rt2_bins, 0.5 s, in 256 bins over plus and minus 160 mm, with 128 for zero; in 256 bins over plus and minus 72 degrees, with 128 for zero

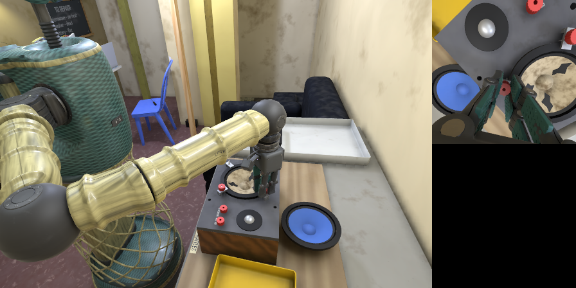R 791 -139 1039, -1 0 -100, -65 76 0, 15. Base. Camera 854 -664 1551, -30 78 -56, 95 31 -8

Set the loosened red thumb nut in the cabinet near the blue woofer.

0 131 120 145 128 128 105 255 128 128 128
